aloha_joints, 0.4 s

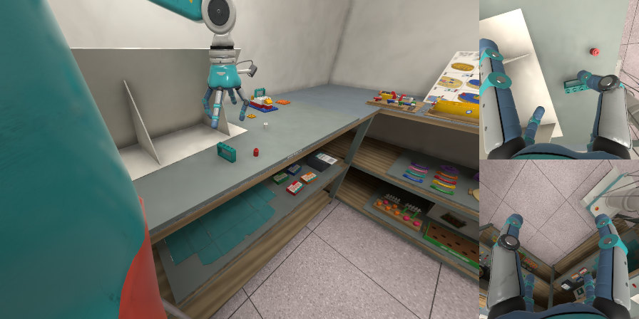R joints 72 73 -47 98 -83 108 133, 456 -360 299, 0 0 -100, 1 100 0, 126, tips 0 -73 123, 72 0 123, 0 72 123, -72 0 123. L joints 60 93 -74 115 -90 69 -14, 376 439 120, 2 0 -100, 63 -78 1, 74, tips 0 44 123, 96 0 109, 0 -44 123, -95 0 110. Torso joints 463. Base. Head 52 34. Camera 131 69 274, 51 65 -57, 78 -62 0
[1.045, 1.622, -1.286, 2.014, -1.566, 1.209, -0.251, 0.59, 0.000, 0.044, 0.123, 0.096, 0.000, 0.109, 0.000, -0.044, 0.123, -0.095, 0.000, 0.110, 1.262, 1.269, -0.818, 1.717, -1.453, 1.876, 2.328, 1.00, 0.000, -0.073, 0.123, 0.072, 0.000, 0.123, 0.000, 0.072, 0.123, -0.072, 0.000, 0.123, 0.463, 0.000, 0.000, 0.000, 0.901, 0.602]

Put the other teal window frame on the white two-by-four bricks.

[0.989, 1.584, -1.310, 2.132, -1.685, 1.163, -0.512, 0.59, 0.000, 0.044, 0.123, 0.095, 0.000, 0.109, 0.000, -0.044, 0.123, -0.096, 0.000, 0.108, 1.262, 1.269, -0.818, 1.717, -1.452, 1.876, 2.328, 1.00, 0.000, -0.073, 0.123, 0.072, 0.000, 0.123, 0.000, 0.072, 0.123, -0.072, 0.000, 0.123, 0.463, 0.000, 0.000, 0.000, 0.899, 0.602]
